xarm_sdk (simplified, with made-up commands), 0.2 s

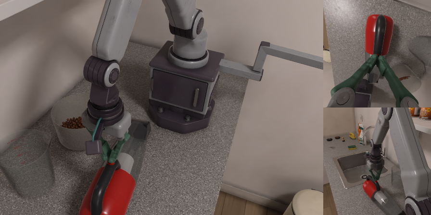R 407 -50 178, -1 0 -100, -1 -100 0, 0. Camera 755 172 665, -72 -23 -65, -36 93 6
arm.set_servo_cartesian([406.6, -50.5, 177.9, -179.8, 0.4, -0.5])
arm.set_gripper_position(0)

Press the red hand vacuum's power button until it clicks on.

arm.set_servo_cartesian([406.5, -50.5, 165.9, -179.8, 0.3, -0.5])
